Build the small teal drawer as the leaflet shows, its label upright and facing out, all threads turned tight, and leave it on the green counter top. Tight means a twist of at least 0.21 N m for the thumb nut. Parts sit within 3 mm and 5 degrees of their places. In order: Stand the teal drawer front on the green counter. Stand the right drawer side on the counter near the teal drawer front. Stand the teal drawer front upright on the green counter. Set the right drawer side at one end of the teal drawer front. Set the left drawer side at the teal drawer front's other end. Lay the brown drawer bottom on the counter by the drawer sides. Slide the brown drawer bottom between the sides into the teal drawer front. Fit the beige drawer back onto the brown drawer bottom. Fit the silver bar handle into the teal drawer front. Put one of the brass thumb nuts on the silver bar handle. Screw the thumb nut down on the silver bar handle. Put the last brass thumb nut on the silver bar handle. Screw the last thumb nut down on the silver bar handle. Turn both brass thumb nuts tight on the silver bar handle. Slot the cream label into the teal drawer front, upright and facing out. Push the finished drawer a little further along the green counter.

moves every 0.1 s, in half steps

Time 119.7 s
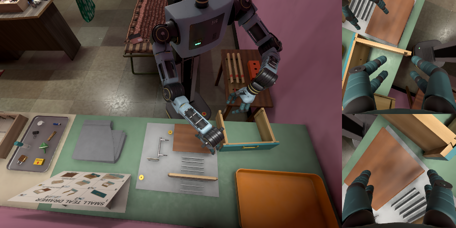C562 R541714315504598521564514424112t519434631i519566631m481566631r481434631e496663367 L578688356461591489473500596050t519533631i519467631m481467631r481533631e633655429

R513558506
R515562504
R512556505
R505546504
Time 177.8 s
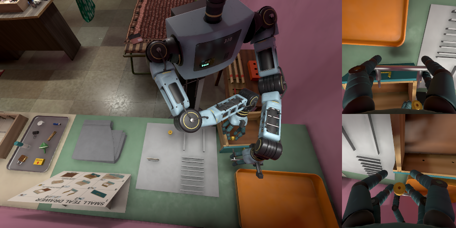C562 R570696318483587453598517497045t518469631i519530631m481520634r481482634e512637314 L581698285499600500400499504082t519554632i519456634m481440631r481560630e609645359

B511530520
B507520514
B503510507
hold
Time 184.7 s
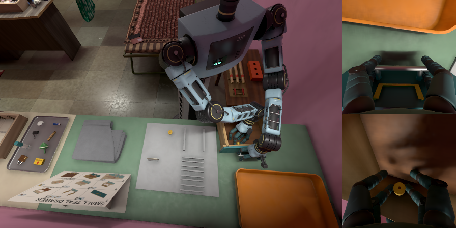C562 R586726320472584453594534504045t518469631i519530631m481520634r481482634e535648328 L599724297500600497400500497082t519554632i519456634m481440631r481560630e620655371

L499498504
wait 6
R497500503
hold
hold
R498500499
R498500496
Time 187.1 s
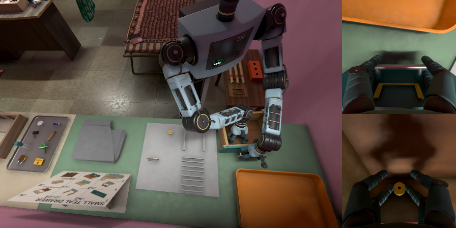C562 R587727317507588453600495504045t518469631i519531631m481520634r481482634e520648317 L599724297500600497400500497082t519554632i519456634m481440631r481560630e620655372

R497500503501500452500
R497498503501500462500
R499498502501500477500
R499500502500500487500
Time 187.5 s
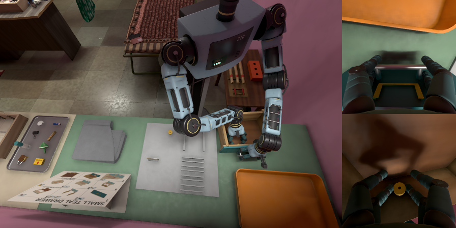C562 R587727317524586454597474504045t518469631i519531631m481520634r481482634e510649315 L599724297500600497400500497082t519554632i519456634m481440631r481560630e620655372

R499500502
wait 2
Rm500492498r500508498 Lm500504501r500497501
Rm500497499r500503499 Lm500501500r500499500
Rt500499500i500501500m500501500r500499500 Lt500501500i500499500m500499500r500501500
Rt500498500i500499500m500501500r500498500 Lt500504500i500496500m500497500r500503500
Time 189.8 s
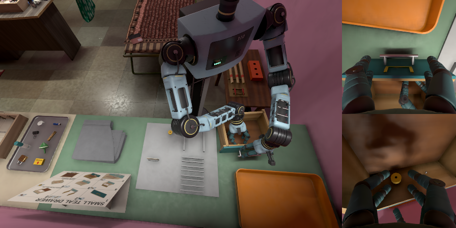C562 R587718318526585454596473504036t518474631i519526631m481527633r481474632e508646312 L599706297500600497400500497112t519566631i519434631m481434630r481566631e625652371

Rm500500499r500500499 L499468502
R499500502m500499499
hold
L500498503
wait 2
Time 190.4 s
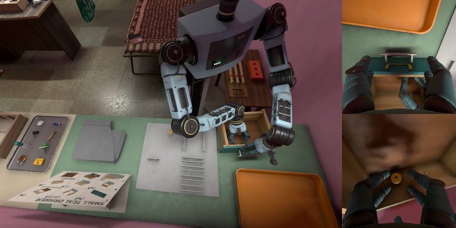C562 R587718318526585454596473504036t518474631i519526631m481526631r481474631e508646312 L599703297500600497400500497112t519566631i519434631m481434630r481566631e626652371

R499498502501508498500t500511500i500489500m500489500r500511500 L517494514492498504500t500488500i500512500m500513501r500487501
R499498502505520494500t500507498i500491498m500490498r500511497 L537490528482498509500
R502498501509536489500t500504499i500497500m500497500r500504499e505512509 L565482550469496516500t500489500i500511500m500512500r500488500
R502496501510548485500t500504500i500496500m500496500r500504500 L588476566456494521500t500489499i500510499m500510499r500490499
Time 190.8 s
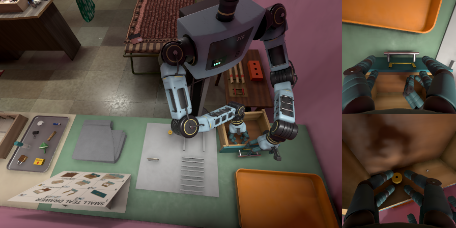C562 R587718318524586454595470494021t518481630i519518630m481518630r481483630e508647313 L604701300496599489400496496092t519554631i519446632m481446632r481554632e632655378

R502496501513560482500t500503501 L607470582448492524500t500489500i500511500m500511500r500490500
R502496501514568478500t500503501 L616468589444492526500t500489500i500511500m500511500r500489500e604502700
R499496502513574475500t500507497i500489496m500489496r500511496 L614474588444492526500t500488500i500511500m500512500r500489500
R497496500512576473500t500516493i500476489m500476489r500524489 L602486580448494524500t500488500i500511500m500511500r500489500
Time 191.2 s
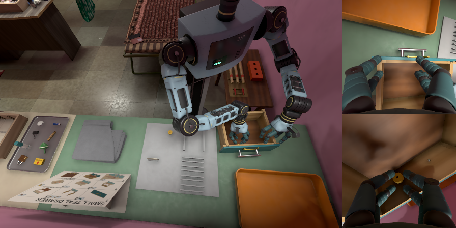C562 R587718318518587454585463463015t518484631i519516630m481516631r481485631e508652317 L620697312485592463402482495069t519542631i519456631m481456631r481544632e649658409

R497496500508576472500t500499500i500501501m500501501r500499501e505526528 L570516556463496516500t500488500i500511500m500511500r500489500
R497498497506576471500t500494503 L538540529t500488500i500512500m500512500r500488500
R498498499502574470500 L515542510t500495500i500512500m500511500r500488500
R497498497499574470500 L503526503497498500500t500495500i500505500m500505500r500494500
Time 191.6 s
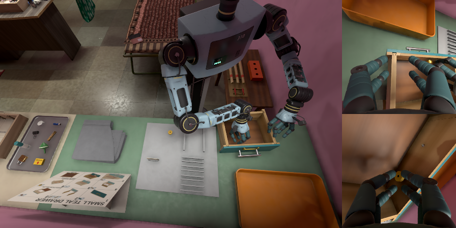C562 R587717318510587452550454427011t518486631i519513630m481513630r481487631e509656322 L631701320478581445404472498039t519526631i519471632m481471631r481529632e652654426

R498496499496570473500 L499510502t500499500
R499496502495564475500 Lt500493499i500508498m500508498r500492498
R499496502495552481500e513514522 Lt500499499i500502499m500502499r500498499
R497498500497538485500 Lt500501500i500502500m500502500r500499500
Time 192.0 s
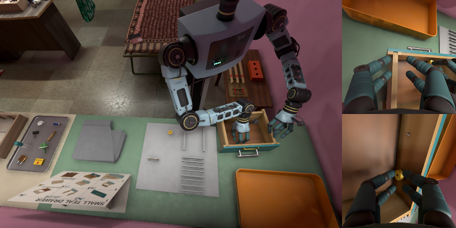C562 R587717317503585448513448416013t518485631i519515631m481515631r481486631e511660327 L631702320479581445404472497029t519522631i519477631m481477630r481523631e652654426

R496498499498522490500 Lt500502500
hold
R499498502498504499500
hold
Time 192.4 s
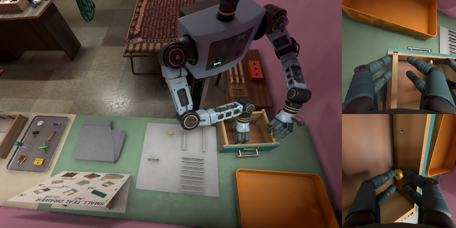C562 R586717317502585447502447415013t518485631i519515631m481515631r481485631e512661328 L631702320479581445404472497032t519524631i519476631m481476631r481524631e652654426

hold
hold
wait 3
R496498499 L496498499
hold
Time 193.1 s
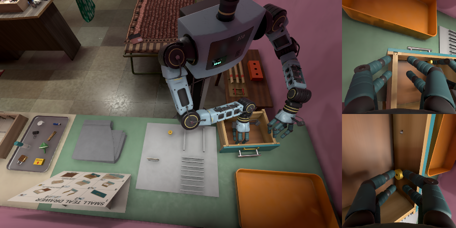C562 R587717317501584447502446416013t518485631i519515631m481515631r481485631e512661328 L631702320479581445404472497032t519524631i519476631m481476631r481524631e652654426

hold
hold
hold
L493518499
L491536498
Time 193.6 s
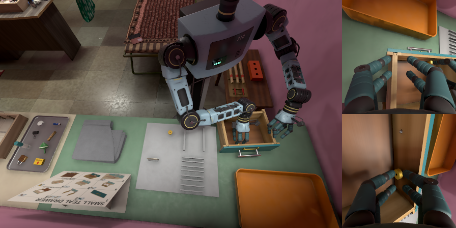C562 R586717317501584446502446416013t518485631i519515631m481515631r481485631e512661328 L631702320479581445404472497032t519524631i519476631m481476631r481524631e652655426

L491550498
L496552499
L497550500
L499546502
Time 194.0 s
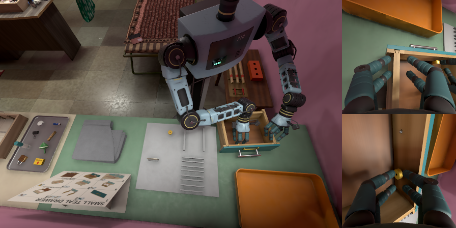C562 R586717317501584447502447416013t518485631i519515631m481515631r481485631e512661328 L630711319478581445404472497032t519524631i519476631m481476631r481524631e649657425

L499532502
hold
hold
hold
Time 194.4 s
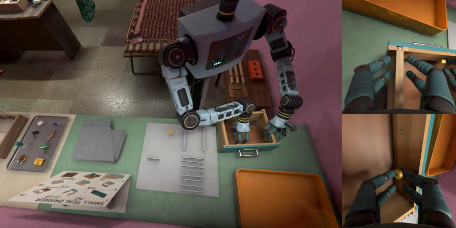C562 R586717317501584447502446416013t518485631i519515631m481515631r481485631e512661328 L630715319479581445404472497032t519524631i519476631m481476631r481524631e648658425

hold
R528502495 Lt500496501i500505500m500505500r500494500
R554508488
R556524487 Lt500496500i500505500m500502500r500494500
R532538493 Lt500494500i500505500m500500499r500494500
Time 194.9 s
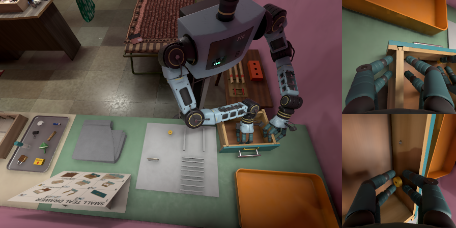C562 R593718316501585447502447416013t518485631i519515631m481515631r481485631e518660330 L630715319479581445404472497024t519520631i519480631m481478632r481519631e648658425

R497530497 Lt500494500i500505500m500499500r500494500
R469516500500498497500 Lt500495500i500505500m500499500r500494500
R456506500 Lt500494500i500505500r500494500
R452508501e459502484 Lt500494500i500505500r500494500
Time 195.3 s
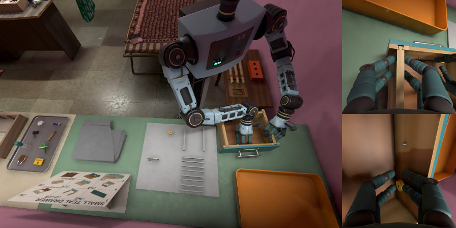C562 R591722315502584446502446416013t518485631i519515631m481515631r481485631e516661331 L630715319479581445404472497013t519514632i519485631m481478631r481512631e648658425

R452508501e462502486 Lt500500499i500500499r500494500
R453506500 Li500500499r500494500
R455498501 Lt500493497i500509497m500507498r500494497
R452492501 Lt500482493i500524489m500523491r500480488
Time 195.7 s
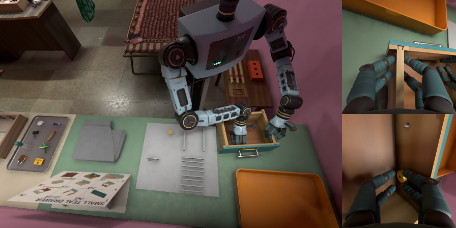C562 R584723315502584446503446416014t518485631i519515631m481515631r481485631e510662328 L630715319478581445404472497012t519513631i519485631m481478631r481507632e648658425

R449498502 Lt500474487i500536479m500535482r500468477
R450502500 Lt500472484i500538475m500537479r500465473
R467484501
R493460502
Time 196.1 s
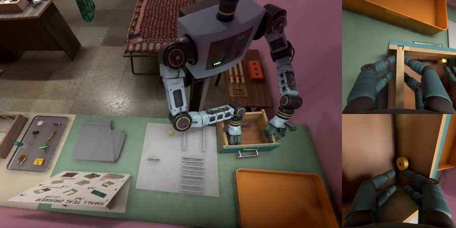C562 R577722315502584446502446416014t518485631i519515631m481515631r481485631e502662327 L630715319479581445404473497008t518511631i519487631m481481630r481506630e648658425

R533456501
R567468498e567490501
R592488499e592490512
R598506499e597488521
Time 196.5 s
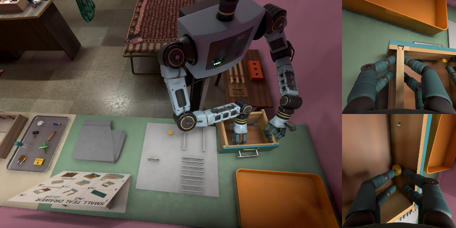C562 R585716315502584446502446416014t518485631i519515631m481515631r481485631e510660327 L630715319479581445404473497008t518511631i519487631m481482630r481506630e648658425

R572526501
R537540500
R497532500
R470516501
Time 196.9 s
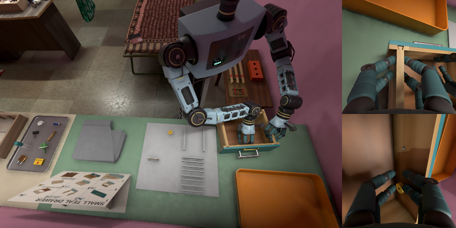C562 R594721315501584446503446416013t518485631i519514631m481515631r481485631e519660331 L630715319479581445404473497008t518511631i519487631m481482630r481506630e648658425

R457506501
R452508501
R452508501
R452506501
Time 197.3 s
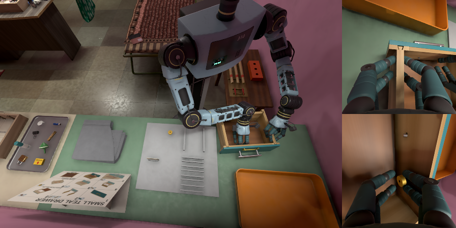C562 R587723315502584446503446416013t518485631i519515631m481516631r481485631e513661330 L630715319479581445404473497008t518511631i519487631m481482630r481506630e648658425

R455498501
R452494501e460498485
R445500501e458498485
R448504500
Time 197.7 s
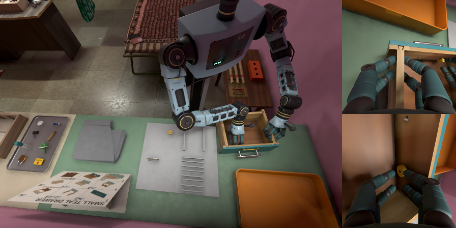C562 R580722315503584446503446416016t518485631i519517631m481515631r481485631e506662328 L630715319479581445404473497008t518512631i519488631m481482630r481506630e648659425

R467484501i500498500
R493460502
R533456501
R565468500
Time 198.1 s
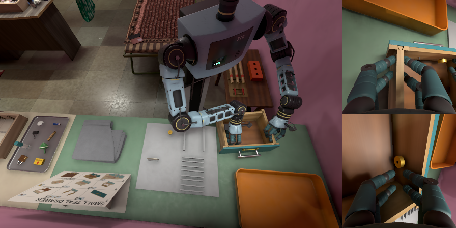C562 R578718315502584446503446416014t518485631i519515631m481515631r481485631e503661326 L630715319479581445404473497008t518511631i519488631m481482630r481506630e648658425

R592488499e592490515
R598506501
R572526501
R538540501
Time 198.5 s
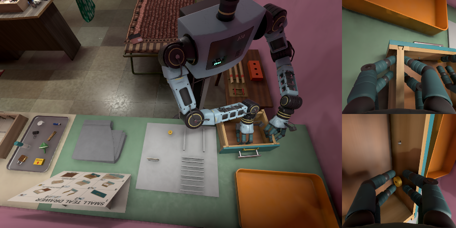C562 R591717315501584446503446416013t518485631i519515631m481515631r481485631e518660330 L630715319479581445404473497008t518512631i519488631m481482630r481506630e648658425

R497532500
R470516501
R457506501
R453506503
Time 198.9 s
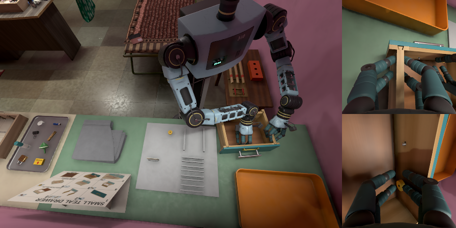C562 R592722315502584446502446416013t518485631i519515631m481515631r481485631e516661330 L630715319479581445404473497008t518511631i519487631m481482630r481506630e648658425

R452508501
R452506501m500499500
R455498501e460500485
R455492501e463498485
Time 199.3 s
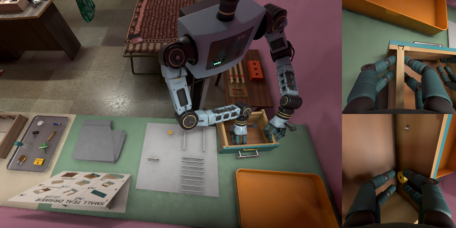C562 R585722315503584446503446416014t518485631i519516631m481515631r481485631e510662329 L630715319479581445404473497008t518512631i519488631m481482630r481506630e648658425

R460496501e472496487
Re484498494
hold
hold
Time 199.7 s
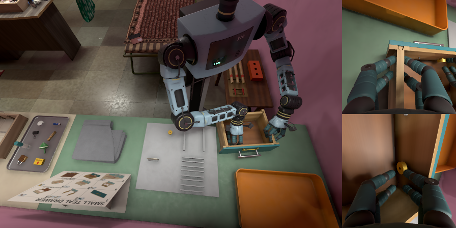C562 R580722315502584446502446416015t518485631i519517631m481515631r481485631e506661327 L630715319479581445404473497008t518512631i519488631m481482630r481506630e648658425

Ri500497499
hold
hold
hold
R483504501i500497499
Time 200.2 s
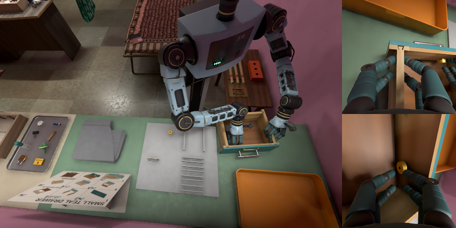C562 R580722315502584446502446416015t518485631i519516631m481515631r481485631e506661327 L630715319479581445404473497008t518512631i519488631m481482630r481506630e648658425

R472502502
R475484502
R494460500
R531456500i500501500
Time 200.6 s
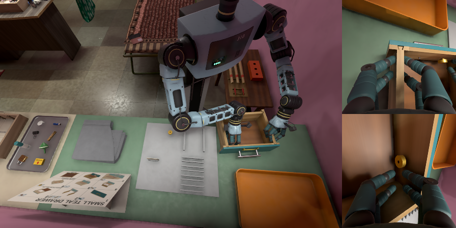C562 R577719315502584446502446416012t518485631i519514630m481515631r481485631e502661326 L630715319479581445404473497008t518511631i519487631m481482630r481506630e648658425

R568468500i500501501
R592488499
R598506501e597490521
R572528501
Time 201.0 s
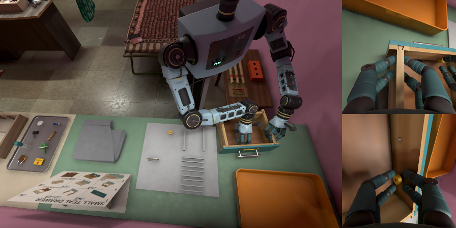C562 R590717315501584446503446416013t518485631i519515631m481515631r481485631e515660329 L630715319479581445404473497008t518512631i519488631m481482630r481506630e648658425

R537540500
R497532500i500501500
R470516501
R457506501
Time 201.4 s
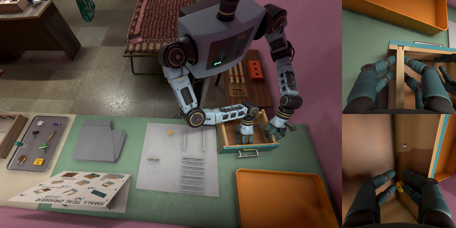C562 R592722315502584446503446416014t518485631i519515631m481515631r481485631e518660331 L630715319479581445404473497008t518511631i519487631m481482630r481506630e648658425

R453506503
R452508501
R452506501
R453498503
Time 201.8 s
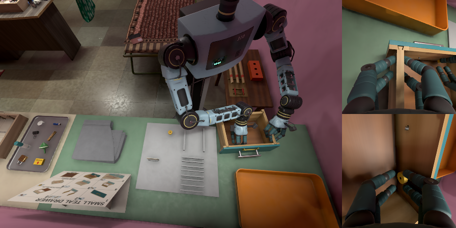C562 R586723315502584446503446416014t518485631i519515631m481515631r481485631e511662329 L630715319479581445404473497008t518511631i519487631m481482630r481506630e648658425

R453492503
R449498502i500499500e459496487
R450502500
R467484501
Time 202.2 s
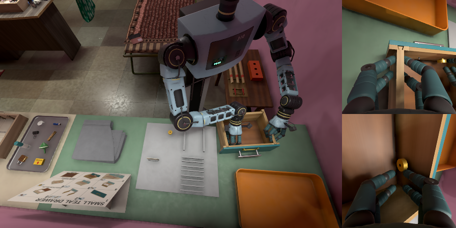C562 R578722315502584446502446416014t518485631i519516631m481515631r481485631e504661327 L630715319479581445404473497008t518511631i519487631m481482630r481506630e648658425

R493462502 Lt500474485m499536478r500465472
R533456501
R567468498
R591488498
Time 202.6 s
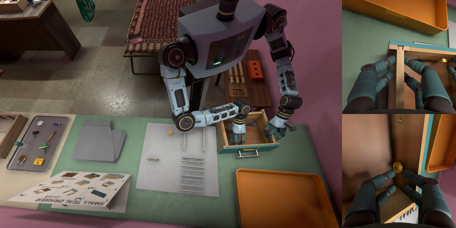C562 R583716315502584446502446416014t518485631i519515631m481515631r481485631e507661327 L630715319479581445404473497008t518512631i519488631m481482630r481506630e648658425

R597506500e597490521
R571526502
R538540501
R499532502
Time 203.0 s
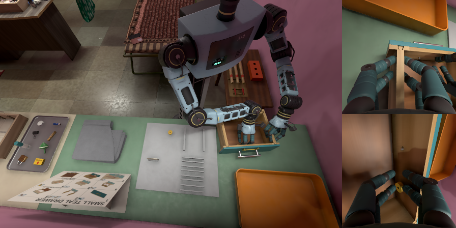C562 R595721315501584446502446416013t518485631i519514631m481515631r481485631e520660330 L630715319479581445404473497008t518512631i519488631m481482630r481506630e648658425

R470516501
R457506501
R452506501
R452508501
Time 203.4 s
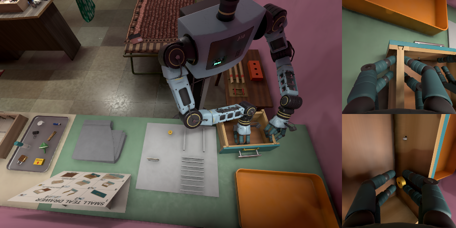C562 R589722315502584446503446416013t518485631i519515631m481516631r481485631e515661330 L630715319479581445404473497008t518512631i519488631m481482630r481506630e648658425

R452506501
R455498501
R453494503
R449498502e459496487
